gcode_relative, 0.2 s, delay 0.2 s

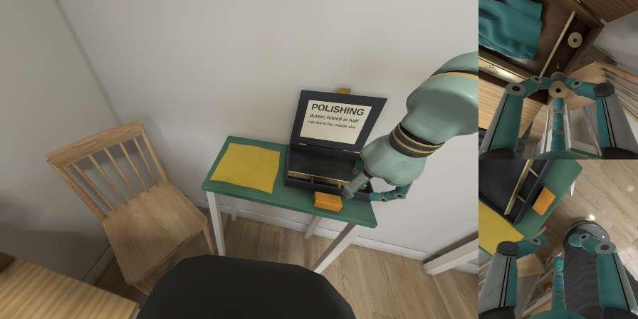R 389 -233 226, 17 0 -98, -98 0 -17, 40, tips 0 -28 147, 24 14 147, -24 14 147. L 202 787 145, 0 0 -100, 62 78 0, 26, tips 0 21 145, 18 -10 145, -18 -10 146. Base. Camera 106 11 550, 73 8 -68, 11 -99 0

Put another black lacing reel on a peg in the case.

T1 G91 G1 X0.0 Y0.0 Z0.0 A0.0 B0.0 C0.0 S41.1
T2 G91 G1 X-0.3 Y0.4 Z-13.7 A0.0 B0.0 C0.0 S11.3
